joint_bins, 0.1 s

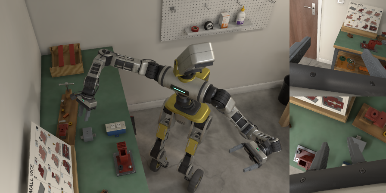R joints 123 58 -109 88 -87 81 40, 539 -353 270, 40 -5 -91, -19 -98 -3, 39. L joints -18 36 67 112 -62 80 -50, 326 445 250, 82 -58 -7, -58 -81 -5, 110. Torso joints 417. Base. Camera 1241 494 1497, -59 -38 -71, -55 84 0

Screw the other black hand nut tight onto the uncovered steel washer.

130 139 130 127 124 126 115 91 128 128 128 128 128 128 128 255 128 128 128 128
